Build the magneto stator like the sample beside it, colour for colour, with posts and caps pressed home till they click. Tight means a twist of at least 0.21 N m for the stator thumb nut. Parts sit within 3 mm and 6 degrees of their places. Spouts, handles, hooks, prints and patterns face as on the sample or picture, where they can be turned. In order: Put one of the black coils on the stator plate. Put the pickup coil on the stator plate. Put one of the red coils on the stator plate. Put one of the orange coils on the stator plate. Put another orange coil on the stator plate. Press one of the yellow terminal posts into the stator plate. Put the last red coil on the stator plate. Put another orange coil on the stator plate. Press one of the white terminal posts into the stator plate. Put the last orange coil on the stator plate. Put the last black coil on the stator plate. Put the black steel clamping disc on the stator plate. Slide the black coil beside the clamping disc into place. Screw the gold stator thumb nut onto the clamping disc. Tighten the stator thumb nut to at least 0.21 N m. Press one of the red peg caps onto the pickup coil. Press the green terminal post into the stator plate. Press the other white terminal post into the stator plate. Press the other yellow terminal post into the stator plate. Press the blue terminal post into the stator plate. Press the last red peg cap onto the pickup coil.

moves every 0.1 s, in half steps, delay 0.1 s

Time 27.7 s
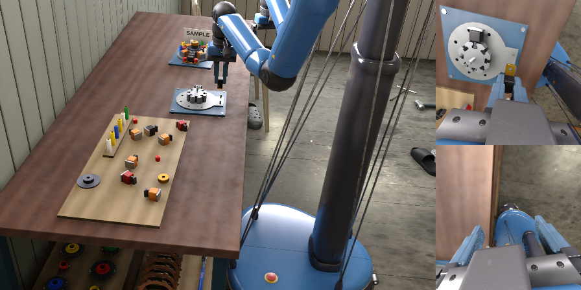C535 R556678685500600500597500523094e575642611 L510679603500600500600500498017e548637534

L476498485500492500500 B493502481
L474498483500492500500 B493502481
L476500485500492500500 B493502481
L478500485500492500500 B494503482
L482500488 B495502485
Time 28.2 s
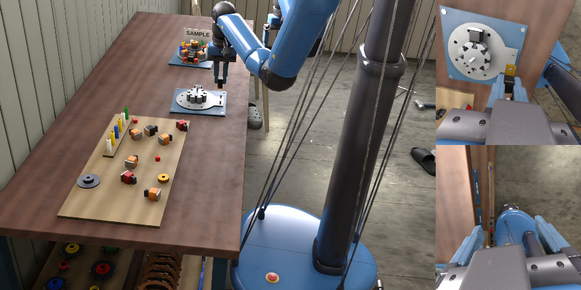C535 R569678685500600500599500516094e582642610 L510678603501600500600499498017e547637534

L487498492500496502500 B496501489
L491498495 B498501493
L496500499
hold
hold
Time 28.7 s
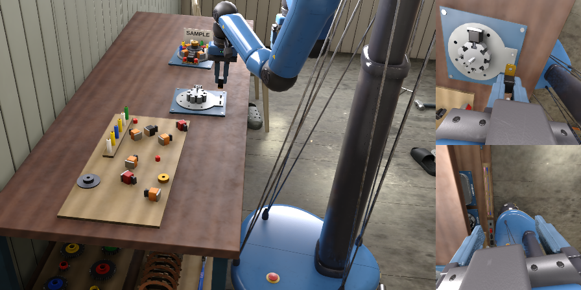C535 R574678685500600500599500513094e585642610 L510678603500600500600500497017e547637534

hold
hold
L502496500
L503488504
L503482508
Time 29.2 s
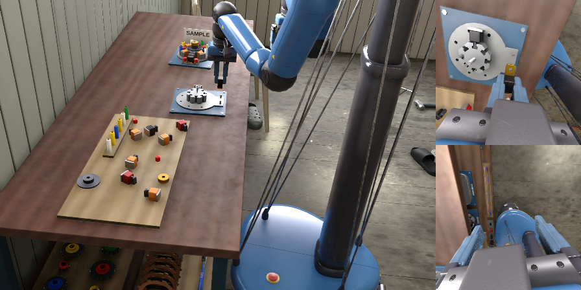C535 R574678685500600500599500513094e585642610 L510678603500600500600500497017e547637535

L506496511
L508514513
L505514507
hold
L500500500
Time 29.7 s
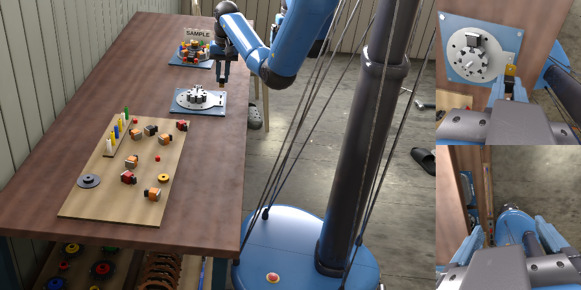C535 R574678685500600500599500513094e585642610 L511678605500600500600500497017e547636536

hold
hold
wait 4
L500512502500502500500
L498526502
L498542500
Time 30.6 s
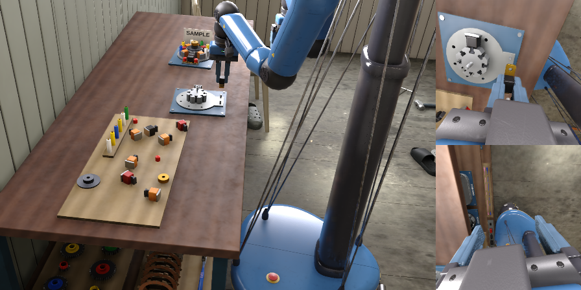C535 R574678685500600500599500513094e585642610 L511681606500600500600500496017e547636536

L498554500
L500546500
L500532500
L500520500
L500514500
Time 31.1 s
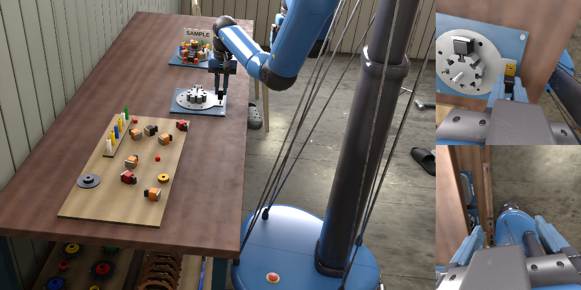C535 R574678685500600500599500513094e585642610 L511692606500600500600500496017e548637535

hold
hold
hold
L500504500
L500510500
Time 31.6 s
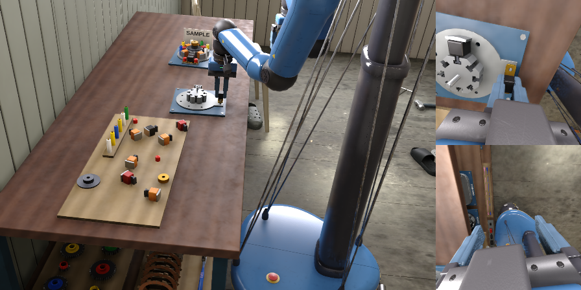C535 R574678685500600500599500513094e585642610 L511694606500600500600500496017e548637535

L500510500
L500508502500502500510
L500504502500502500508
hold
hold
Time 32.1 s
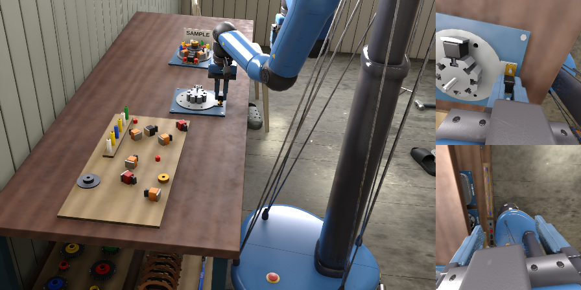C535 R574678685500600500599500513094e585642610 L511695606500600500600500496026e548637535

L500500500
hold
hold
hold
hold
L500488500
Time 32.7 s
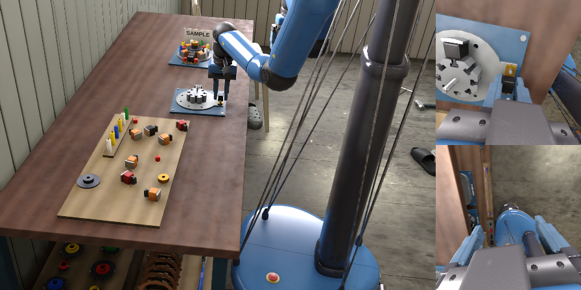C535 R574678685500600500599500513094e585642610 L511695606500600500600500495025e548637535

L500474500
L500456500
L497442496500498500517
L488442483500492500500
L475452465500486500500
